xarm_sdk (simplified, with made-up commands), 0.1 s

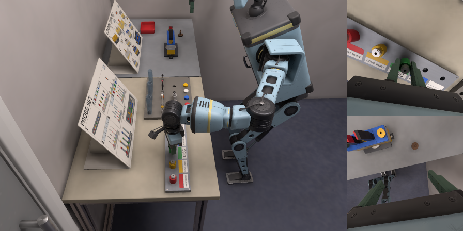R 380 -441 218, 0 0 -100, 0 -100 0, 110. L 511 525 32, 1 0 -100, 27 -96 0, 26. Base. Camera 516 1237 935, -1 -71 -70, -100 2 0
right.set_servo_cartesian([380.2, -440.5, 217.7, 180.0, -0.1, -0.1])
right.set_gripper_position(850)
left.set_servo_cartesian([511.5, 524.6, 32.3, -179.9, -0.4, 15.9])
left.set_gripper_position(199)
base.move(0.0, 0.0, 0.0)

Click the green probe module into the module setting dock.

right.set_servo_cartesian([380.3, -440.6, 217.6, 180.0, -0.1, 0.0])
left.set_servo_cartesian([511.4, 523.6, 26.3, -179.9, -0.3, 15.9])
left.set_gripper_position(0)
base.move(0.1, 0.1, 0.0)
